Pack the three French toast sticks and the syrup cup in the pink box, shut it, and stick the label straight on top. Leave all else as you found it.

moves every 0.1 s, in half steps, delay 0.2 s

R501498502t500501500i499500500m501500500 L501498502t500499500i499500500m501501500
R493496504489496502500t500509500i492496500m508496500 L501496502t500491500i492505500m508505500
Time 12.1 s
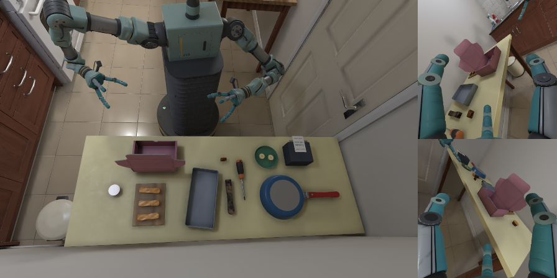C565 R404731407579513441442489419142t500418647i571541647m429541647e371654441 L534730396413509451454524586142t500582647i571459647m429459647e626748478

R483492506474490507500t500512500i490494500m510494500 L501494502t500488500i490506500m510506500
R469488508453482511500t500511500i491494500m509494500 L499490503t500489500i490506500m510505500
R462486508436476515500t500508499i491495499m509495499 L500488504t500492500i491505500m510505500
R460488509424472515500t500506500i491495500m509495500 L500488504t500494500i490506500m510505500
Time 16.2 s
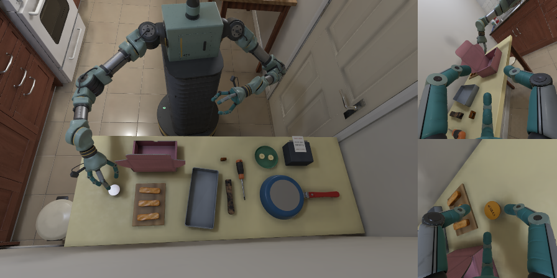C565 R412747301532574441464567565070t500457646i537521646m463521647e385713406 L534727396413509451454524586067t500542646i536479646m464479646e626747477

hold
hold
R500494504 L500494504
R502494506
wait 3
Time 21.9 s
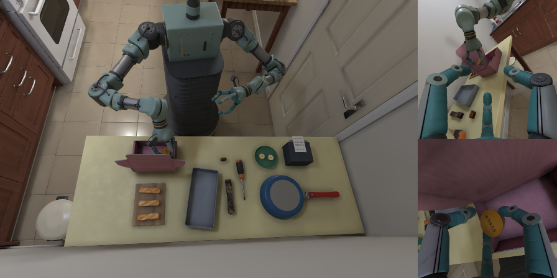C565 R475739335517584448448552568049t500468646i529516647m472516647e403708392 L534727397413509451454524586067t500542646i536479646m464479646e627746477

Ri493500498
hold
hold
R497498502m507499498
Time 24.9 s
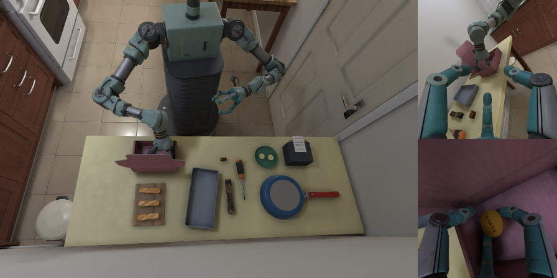C565 R474758331516584448448552568057t500460646i529519646m470519646e402719394 L534727397413509451454524586067t500542646i536479646m464479646e627746477

Ri503502500m498502500
Ri504500501m497500501
R498488504i504499501m497499501 L517498508504498502500
R494472509m497499501 L543498515510492505500
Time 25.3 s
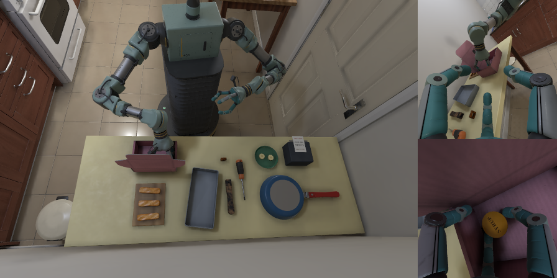C565 R474758331516584448448552568063t500460647i533521646m467521646e402719394 L534727397413509451454524586067t500542646i536479646m464479646e627746477

R489452512 L572500523519486511500
R485436517 L590500530529480515500
R485420517 L597500533534476519500
R487402518 L593500530536474520500
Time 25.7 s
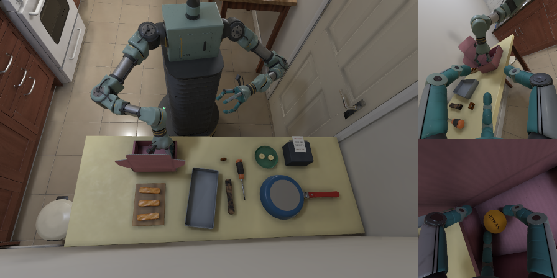C565 R472749333516584448448552568064t500460647i534520646m465520647e401715394 L547727400418510444445509583067t500542646i536479646m464479646e631742488

R492388524 L587500528537474521500
R493380533 L584500524539474520500
R492380550 L583500525538472518500
R490384566 L581500526538472518500e511432569
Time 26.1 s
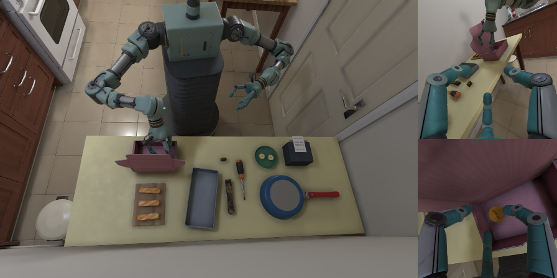C565 R471733337516584448448552568065t500460647i534520646m465520647e399704394 L562728404425514435434486574067t500542646i536479646m464479646e637729504

R489390579 L579500527536474520500e498464568
R487394584 L584500527537474521500e486498564
R489396586 L592500529536474520500e482508561
R489396586 L599498529535474518500e481510555
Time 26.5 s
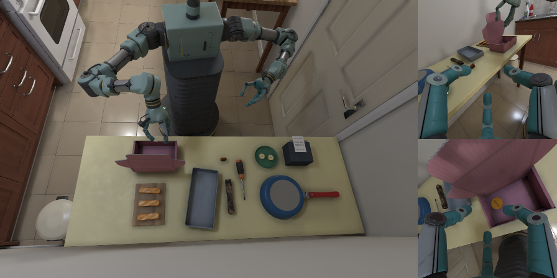C565 R469713349516584448448553568065t500460647i534520646m465520647e396691395 L577728408434521428426462556067t500542646i536479646m464479646e638721517

R489406576 L594498528531478516500
R491420563 L580498525524482511500
R494448542 L552498519514490507500
R495472522 L525498510507494503500
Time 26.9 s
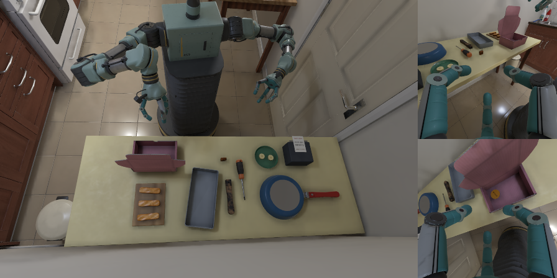C565 R467696363516584448448553568065t500460647i535520646m465520647e395678398 L594729412442530424425445536067t500542646i536479646m464479646e634723526

hold
hold
hold
hold
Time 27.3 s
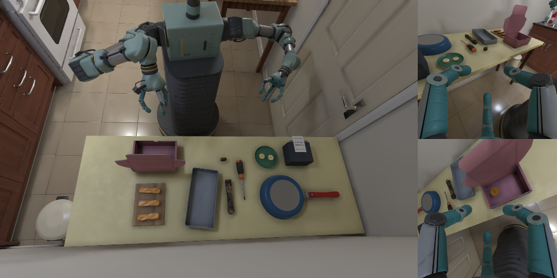C565 R467693366516584448448552568065t500460647i535520646m465520647e396676398 L597729413443531424425443532067t500542646i536479646m464479646e633724527

hold
hold
L496498500
hold
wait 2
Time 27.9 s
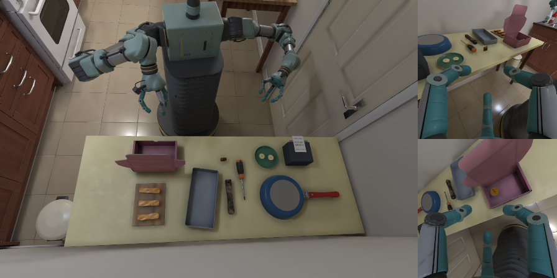C565 R467693366516584448448552568065t500460647i535520646m465520647e396676398 L597729413443531424425443532067t500542646i536479646m464479646e634724527

hold
B501495502
B503486504
B504476507
B506467509
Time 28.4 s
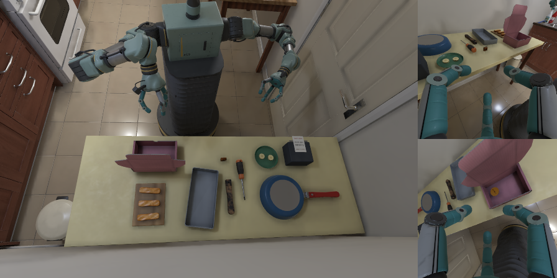C565 R467692365516584448448552568065t500460647i534520646m465520647e394676397 L597729413444531423425443532067t500542646i536479646m464479646e631724527

B508459512
B510451514
B511445517
B512440518
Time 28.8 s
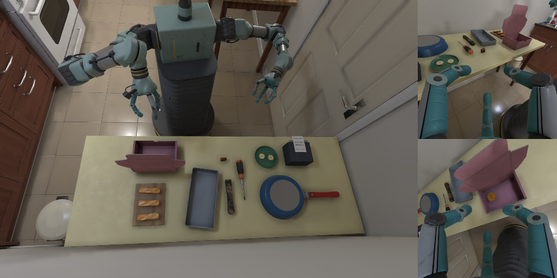C565 R456693358518584449446552566065t500460647i534520646m465520647e381676387 L584729410446531422423443530067t500542646i536479646m464479646e615723524

B512436519
B513433520
B514431521
B514430521
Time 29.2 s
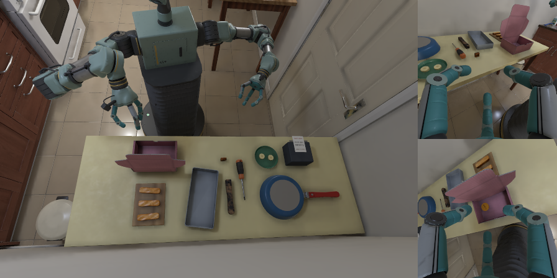C565 R440693345521584450443552563065t500460647i535520646m465520647e363676369 L565729404450531419422443526067t500542646i536479646m464479646e588724520

B513431520
B513433519
B512437519
B511442518
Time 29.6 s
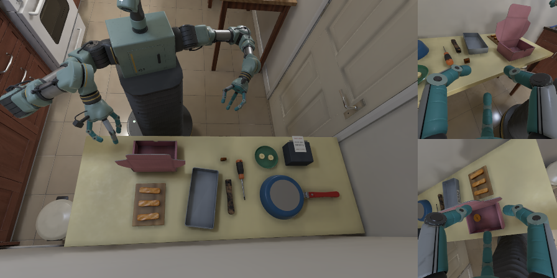C565 R421693329524584451439552560065t500460647i535520646m465520647e344676349 L543729395455532416421443521067t500542646i536479646m464479646e559724513

B510448516
B509454513
B508462511
B506471509
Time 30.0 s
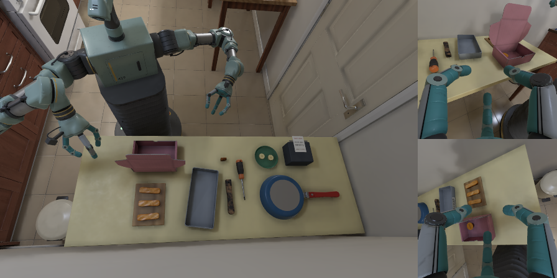C565 R406693314527584453436552556065t500460647i535520646m465520647e330676332 L524729387460532414419443516067t500542646i536479646m464479646e537724506

B504480506
B502489503
hold
hold
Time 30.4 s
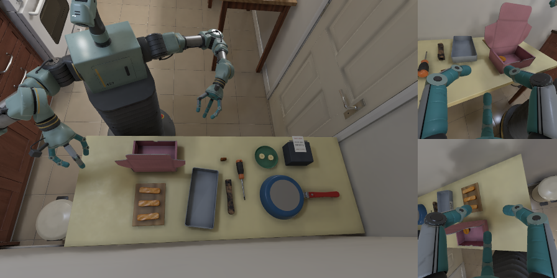C565 R400693308528584453435552555065t500460647i535520646m465520647e324676325 L517729383462532413419443515067t500542646i536479646m464479646e528724503

hold
hold
hold
hold
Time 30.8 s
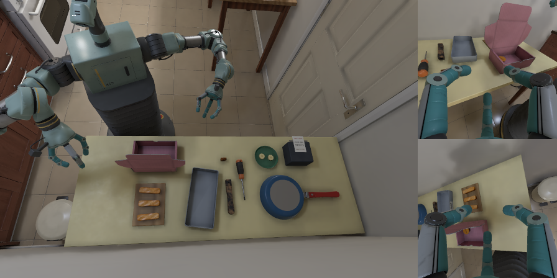C565 R402693309527584453435552555065t500460647i535520646m465520647e324676325 L518729384462531413419443515067t500542646i536479646m464479646e528724503

hold
hold
hold
R515520483501494497500t500509500i493496501m507496500
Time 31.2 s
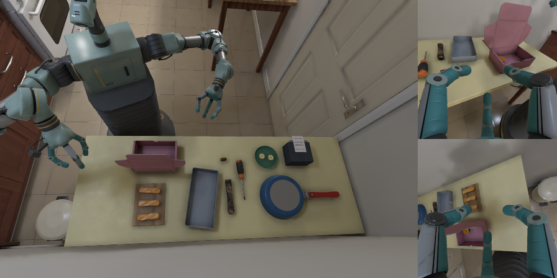C565 R401693309527584453435552555065t500460647i535520646m465520647e324676325 L517729384462531413419443515067t500542646i536479646m464479646e528724503

R534542464501488494500t500502499i498499500m502498499
R554566444502480492500t500506499i493496499m507496499
R567576438501474490500t500505500i496497500m504497500
R575584440502468489500t500504500
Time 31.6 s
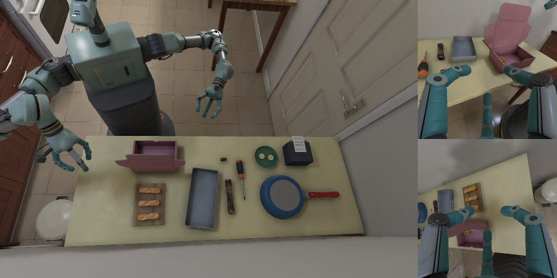C565 R407699303532584455433553551055t500464646i531518646m469518646e326682323 L517729384462531413419443515067t500542646i536479646m464479646e528724503

R580586446503464486500t500504501i497498501m503498501
R586588457502462485500t500502499i497498499m503498499
R588590467502460485500t500506498i492495497m508496497
R592590481502460485500t500502499i498499499m502499499
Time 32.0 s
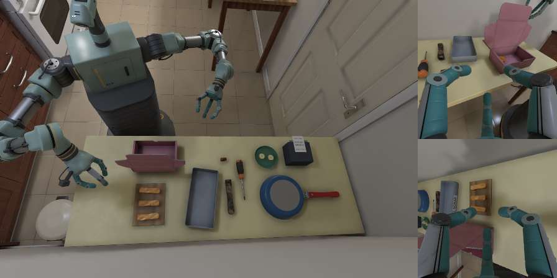C565 R421715293547582466427557538045t500470647i526515647m474515647e331698320 L518729383462531413419443515067t500542646i536479646m464479646e528724503

R591590494503462486500t500504500i495497499m505498499
R590592511503466486500t500497502i503502502m497502502
R586592526503470486500t500498501
R575582535502476489500
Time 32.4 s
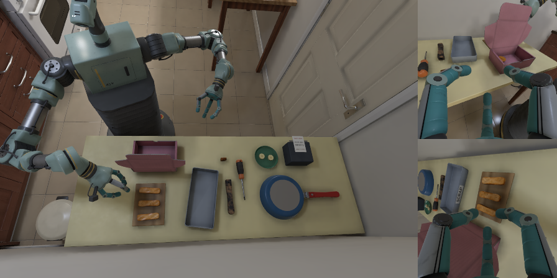C565 R441733292561577482425564519038t500472646i523513646m477513646e340712319 L518729383462531413419443515067t500542646i536479646m464479646e528724503

R559568536500482493500
R536540527500490496500
R514518515
R500502504
